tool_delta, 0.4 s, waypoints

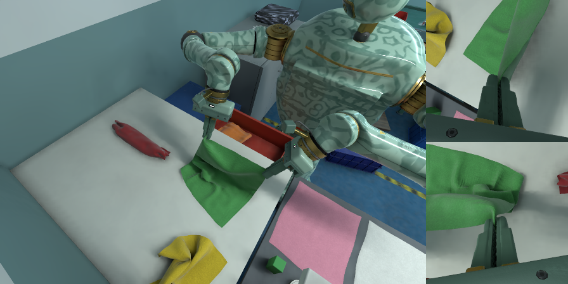R 0 473 391, -17 93 -33, -92 -4 38, 3. L 173 477 259, -60 79 -11, 36 39 85, 2. Base. Camera 1405, 3 79 61, 100 -4 0

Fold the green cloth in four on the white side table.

R448487525491496505501 L479554515500500500501 B500500500
